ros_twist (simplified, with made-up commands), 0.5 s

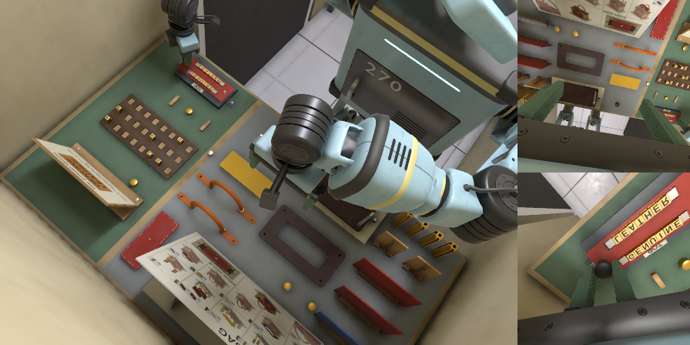R 215 -549 60, 1 1 -100, 45 89 1, 24. L 459 -60 399, 0 0 -100, 0 -100 0, 110. Base. Camera 726 27 1115, -33 -17 -93, -63 77 9

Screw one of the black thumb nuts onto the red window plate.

right_twist: {linear: {x: 0.002, y: 0.003, z: -0.024}, angular: {x: 0.00, y: 0.00, z: 0.00}}
right_gripper: {position: 0.000}
left_twist: {linear: {x: 0.000, y: 0.000, z: 0.000}, angular: {x: 0.00, y: 0.00, z: 0.00}}
left_gripper: {position: 0.110}
cmd_vel: {linear: {x: 0.000, y: 0.000}, angular: {z: 0.000}}
